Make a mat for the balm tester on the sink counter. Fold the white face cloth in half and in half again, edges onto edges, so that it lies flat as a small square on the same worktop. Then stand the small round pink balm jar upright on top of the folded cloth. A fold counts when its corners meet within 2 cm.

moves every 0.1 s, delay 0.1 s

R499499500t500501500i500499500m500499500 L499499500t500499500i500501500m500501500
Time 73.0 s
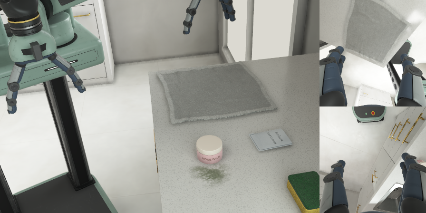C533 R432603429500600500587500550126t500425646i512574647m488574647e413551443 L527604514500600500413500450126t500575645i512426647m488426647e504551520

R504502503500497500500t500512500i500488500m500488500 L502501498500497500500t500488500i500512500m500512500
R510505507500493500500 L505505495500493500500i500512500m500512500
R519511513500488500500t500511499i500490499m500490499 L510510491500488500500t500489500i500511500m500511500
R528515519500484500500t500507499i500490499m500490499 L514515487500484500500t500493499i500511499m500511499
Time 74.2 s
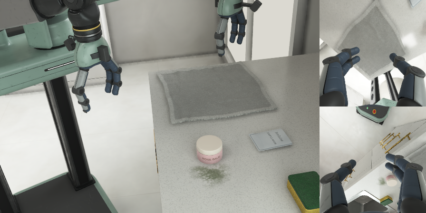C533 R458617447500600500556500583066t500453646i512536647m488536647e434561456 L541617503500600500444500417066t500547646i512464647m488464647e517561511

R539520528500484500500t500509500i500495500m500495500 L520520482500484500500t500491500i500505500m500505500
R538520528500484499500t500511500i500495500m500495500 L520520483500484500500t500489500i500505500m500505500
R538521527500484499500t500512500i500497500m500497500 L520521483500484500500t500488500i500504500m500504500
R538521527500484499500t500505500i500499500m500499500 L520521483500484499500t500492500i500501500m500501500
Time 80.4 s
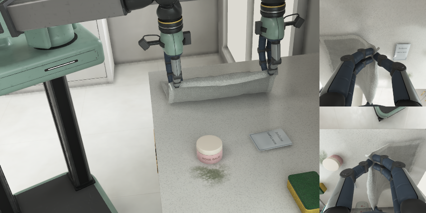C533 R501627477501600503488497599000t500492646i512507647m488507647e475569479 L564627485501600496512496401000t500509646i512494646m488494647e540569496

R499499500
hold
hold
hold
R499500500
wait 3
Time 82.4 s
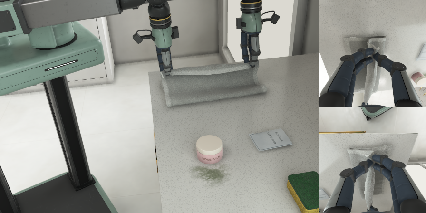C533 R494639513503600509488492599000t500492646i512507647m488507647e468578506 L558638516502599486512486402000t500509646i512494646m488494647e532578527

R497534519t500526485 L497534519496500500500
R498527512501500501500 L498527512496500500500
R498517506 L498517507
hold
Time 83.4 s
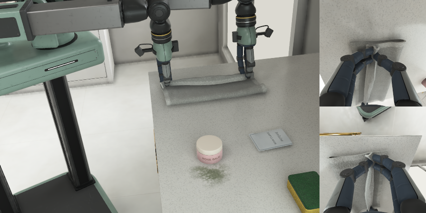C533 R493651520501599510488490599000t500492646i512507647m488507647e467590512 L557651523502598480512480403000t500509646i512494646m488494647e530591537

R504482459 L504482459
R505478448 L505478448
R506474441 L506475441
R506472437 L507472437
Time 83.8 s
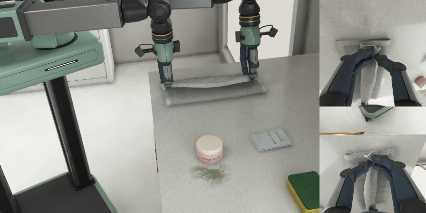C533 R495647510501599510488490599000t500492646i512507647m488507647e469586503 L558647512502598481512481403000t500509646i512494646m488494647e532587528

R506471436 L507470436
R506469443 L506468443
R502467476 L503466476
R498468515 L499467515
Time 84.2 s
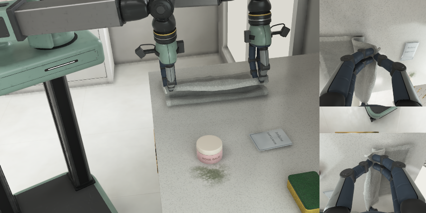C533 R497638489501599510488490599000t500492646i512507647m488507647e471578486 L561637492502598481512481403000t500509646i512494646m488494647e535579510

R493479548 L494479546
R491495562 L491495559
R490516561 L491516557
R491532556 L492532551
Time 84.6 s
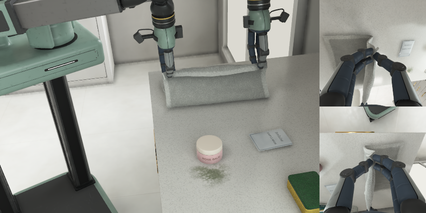C533 R496630498501599510488490599000t500492646i512507647m488507647e470572494 L560630501502598480512480403000t500509646i512494646m488494647e534573518

R493542547 L494542543
R494545538 L495545535
R496540526 L496540525
R497532517 L497532516
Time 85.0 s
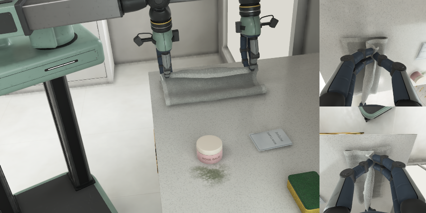C533 R494642515501600510488490599000t500492646i512507647m488507647e468582509 L558642516502598480512480403000t500509646i512494646m488494647e532583531

R498520508 L498520508
hold
hold
hold
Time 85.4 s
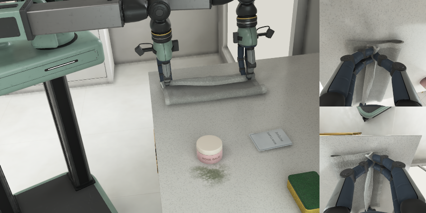C533 R493651520501599510488490599000t500492646i512507647m488507647e468590512 L557651521502598480512480403000t500509646i512494646m488494647e531590535

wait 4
L500499498
hold
L500499499
hold
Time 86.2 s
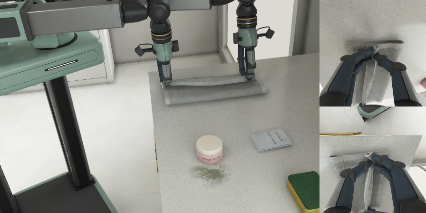C533 R493651520501599510488490599000t500492646i512507647m488507647e468590512 L557651520502598480512480403000t500509646i512494646m488494647e531591535

R499499499
hold
Rt500523487i500483492m500483492 Lt500477487i500516492m500517491
Rt500511493i500493496m500493496 Lt500489493i500506496m500506496
Rt500496498i500505499m500505499 Lt500503498i500494499m500494499
Rt500491500i500509500m500509500 Lt500508499i500490500m500490500
Rt500490500i500510500m500510500 Lt500509500i500489501m500489500
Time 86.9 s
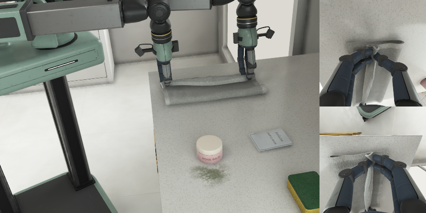C533 R493651520501599510488490599002t500490645i512509646m488509646e467590512 L557651520502598480512480403002t500511645i512492645m488492646e531591535

Ri500507501m500508501 Lm500492501
Rt500497500i500503500m500503500 Lt500502501i500497501m500497501
Rt500501500m500500501
R499499503501500500500t500501500i500499500m500499500 L499500503t500499500i500501500m500501500
R499499511503500500500 L499503511499500500500
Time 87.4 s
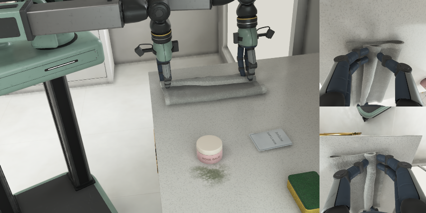C533 R493651520501599510488490599018t500482645i512517646m488517647e467590512 L557651520502598480512480403018t500518646i512483647m488483647e531591535

R498498519505500501500t500502499m500498499 L498503520497500500500
R498496524507500501500t500500501m500499500 L497501526496500500500
R498491525507500501500t500487500i500513500m500512500 L497495526496500499500t500510500i500490500m500491500
R498485522507500501500t500475500i500524500m500524500 L497488523497500499500
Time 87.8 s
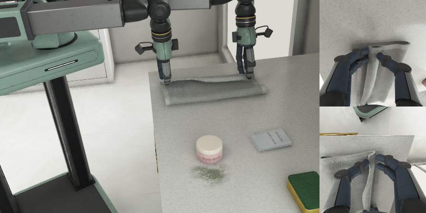C533 R493651525500599515488486598015t500484645i512516646m488516646e468590514 L557652526502598478512478403016t500517645i512484646m488483647e531592540

R498478514t500469500i500528501m500528501 L498480516498502499500m500492500
R499472503502501499500t500477500i500524500m500525500 L499473508500505499500
R502471489499503498500 L500471501502510498500
R504474476497505496500 L500475496503515497500
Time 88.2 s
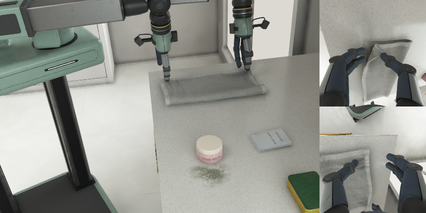C533 R493645531500598520488480597071t500454646i512543647m488542647e468585516 L557647532503597475510475404035t500527645i512474646m488475647e530588547

R506479465496507495500 L501481493504520496500
R507483459495507494500 L501486492504522496500
R508486455495508494500 L501488491504523496500
R508487453495508494500 L501489491504524496500
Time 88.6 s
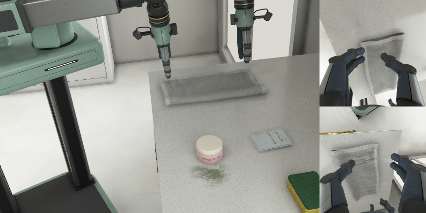C533 R495637521506599516494484599083t500450646i512549647m488550647e466579510 L557640531502598478490479403036t500527645i512474647m488474647e531582544

R509488450495508494500 L501491490504524496500
R509490448495507494500 L501493490504524496500
R509491447495507494500 L501494490504524497500
R510493446495507494500 L502495490504524497500
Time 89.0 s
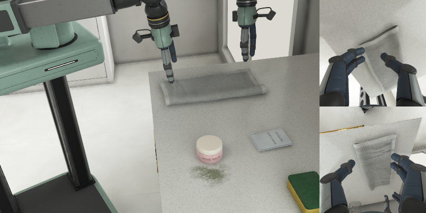C533 R498634505514599510502490599083t500449646i512549647m488550647e465576500 L557637528501598483463484409036t500527645i512474647m488474647e532579540

R510494445496508494500 L502497490504524497500
R510495444496508493500 L502499490504523497500
R510496444496508493500 L501500490504523498500
R509498445496507493500 L501501489503524498500
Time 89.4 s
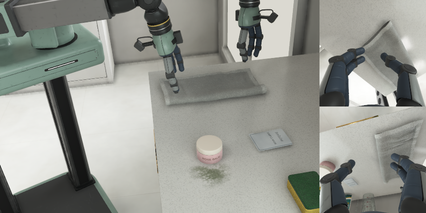C533 R502632487521598504510494599083t500449646i512549647m488550647e464575488 L558637525500599487439490422036t500527645i512474647m488474647e533578535

R509499446496507493500 L501502490503524498500
R509501446496507493500 L501504490503524498500
R509501447496508493500 L501505490503524499500
R509503450496508493500 L500507490504524499500
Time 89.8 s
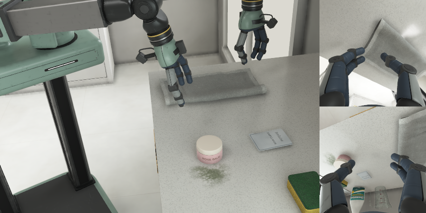C533 R505632469528596497518498598083t500449646i512549647m488550647e463575476 L559638522499600491419494441036t500527645i512474647m488474647e534579530

R508504452497507492500 L501508491504524499500
R508505455497507492500 L500509492503524499500
R507505459497507492500 L501510492503523500500
R506505464497507493500 L500510493503522500500
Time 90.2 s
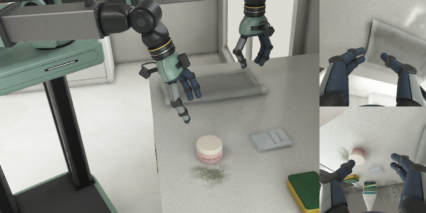C533 R509633453536593491526499597083t500449646i512549647m488550647e463578465 L560641519498600495406497466036t500527645i512474647m488474647e536581526

R504505470497506494500 L500509494503519500500
R503505477498504495500 L500508495502516500500
R501503485499503496500 L500505497501511500500
R500501492
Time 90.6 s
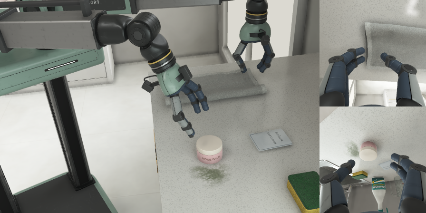C533 R511635442542590486532500595083t500449646i512549647m488550647e462581459 L560644517497600499401497488036t500527645i512474647m488474647e537584522

L499500499
hold
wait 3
L499499501
hold
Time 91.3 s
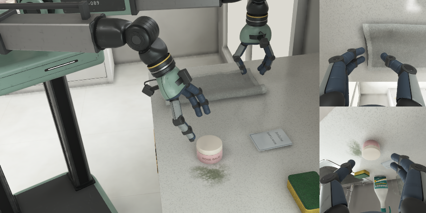C533 R511636440543589485534500594083t500449646i512549647m488550647e461582458 L560645517497600499400497493036t500527645i512474647m488474647e537585522

hold
hold
R499499500
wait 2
L497509500
L496520501500499500500
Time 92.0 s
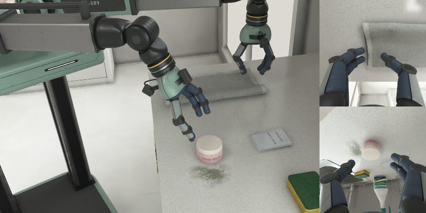C533 R511636440543589485534500594083t500449646i512549647m488550647e461582458 L560645517497600499400497493036t500527645i512474647m488474647e537585522

L496527501
L498525501t500495500i500505500m500505500
L498517500
L497508500t500495500i500505500m500505500
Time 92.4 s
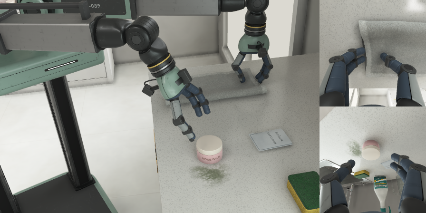C533 R511636440543589485534500594083t500449646i512549647m488550647e461582458 L559654518497600499400497492032t500525645i512476647m488476647e536591522

L496502499t500495500i500505500m500505500
L495501499t500495500i500505500m500505500
L495501499t500495500m500505500
L495501499t500495500i500505500m500505500
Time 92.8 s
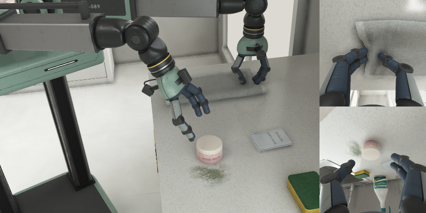C533 R511636440543589485534500594083t500449646i512549647m488550647e461582458 L558655517497600499400497492021t500520645i512482646m488482647e535593522

L495501499t500495500i500504500m500505500
L495501499t500495500i500504500m500505500
L496501499t500495500i500505500m500505500
L496501499t500495500m500506500
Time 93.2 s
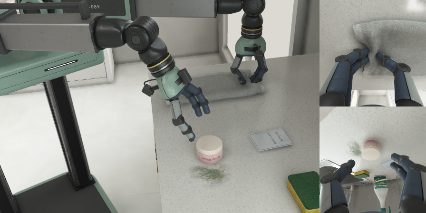C533 R511636440543589485534500594083t500449646i512549647m488550647e461582458 L557654517497600499400497492012t500515645i512485647m488486647e534593522

Lt500495500i500505500m500506500
Lt500500499i500506500m500507499
Lt500501500i500506500m500503499
Li500507499
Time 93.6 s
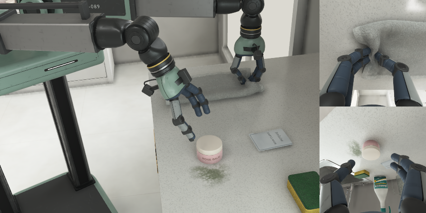C533 R511636440543589485534500594083t500449646i512549647m488550647e461582458 L556654517497600499400497492008t500514646i512489647m488488648e533592522

Li500507499
Li500507499
Li500507499m500502499
Li500503499m500503499
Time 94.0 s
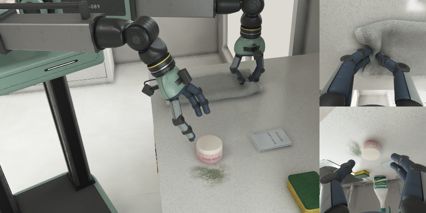C533 R511636440543589485534500594083t500449646i512549647m488550647e461582458 L556654517497600499400497492008t500515646i512493648m488488648e533592522

L494497499t500489496i500510496m500511496
L488490499t500480491i500516492m500517493
L479479498501500500500t500474487i500521489m500521490
L471467497m500519491
L464460496t500476487
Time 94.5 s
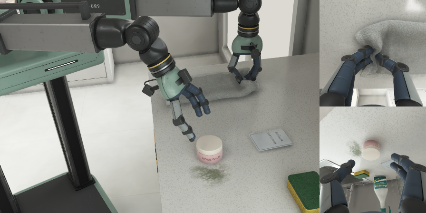C533 R511636440543589485534500594083t500449646i512549647m488550647e461582458 L553652517497600500400497492002t500513645i512494647m488493646e530590522

L459459496
L455461496500500499500
L451466495
L447474495501500499500
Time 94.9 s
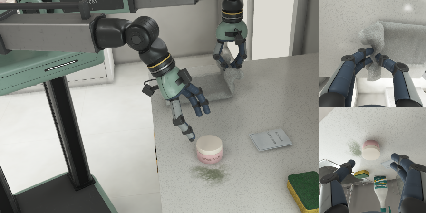C533 R511636440543589485534500594083t500449646i512549647m488550647e461582458 L541639516498600500400498492001t500512645i512494647m488493646e518580521

L444484495
L444497495
L446512495501500500500
L452524496
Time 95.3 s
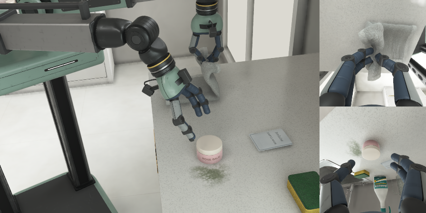C533 R511636440543589485534500594083t500449646i512549647m488550647e461582458 L523633514499600501400499492001t500512645i512494647m488493646e499575520

L459532496501500499500
L468533497
L476529498
L484521499
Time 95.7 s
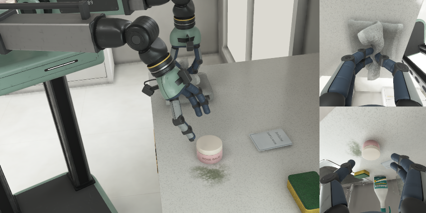C533 R511636440543589485534500594083t500449646i512549647m488550647e461582458 L509642513500600502400500492001t500512645i512494647m488493646e485583520

hold
hold
hold
hold
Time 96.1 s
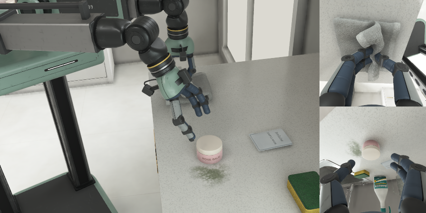C533 R511636440543589485534500594083t500449646i512549647m488550647e461582458 L505648513500600502400500492001t500512645i512494647m488493646e481587520

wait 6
R503505495
R506512491500501500500 Lt500482491i500514492m500511494
R508522490 Lt500495497i500500497m500499498
R509528492 Lt500505500i500490499m500490500
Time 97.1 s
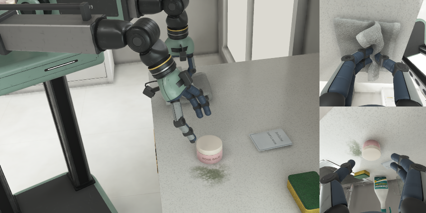C533 R512637439543589485534500594083t500449646i512549647m488550647e462583457 L505648513500600502400500492002t500512645i512494647m488493646e481587520

R510531494 Lt500507501i500488500m500489501
R511531495 Lt500508500i500489500m500490501
R510527496 Lt500505500i500494500m500495501
R508521497t500506500i500495500m500495500 L498499499t500501500i500498500m500499500
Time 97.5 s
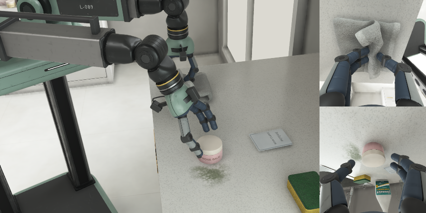C533 R516647437543589484535500594083t500449646i512549647m488550647e466592455 L505648513500600502400500492019t500518646i512483646m488483646e481587520

R505513498 L492499499501500502500i500501500m500501500
Ri500495500 L484499498503500505500t500497499m500503499
Ri500495500m500495500 L477498497504500509500t500492497i500506498m500506498
Ri500495500m500495500 L474495497505500511500t500491497i500507498m500507498
